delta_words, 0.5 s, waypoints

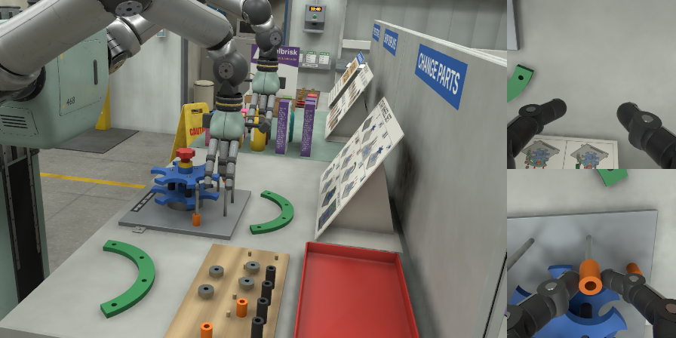R -41 370 1005, 0 100 -1, -14 -1 -99, 14, tips 0 -17 144, 23 86 141, 0 14 146, -23 87 140. L 48 321 1297, 0 100 -1, 16 1 99, 41, tips 0 30 145, 23 -102 129, 0 -28 146, -23 -100 131. Base. Camera 495, 2 34 94, 100 -6 0

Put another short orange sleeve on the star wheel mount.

R down 46 tipaway 1 cw 1 tipleft 1 close 13t500507497i500492504m500491497r500492505 L right 0 tipaway 1 open 1t500499500i500501500m500500500r500497497 B500500500
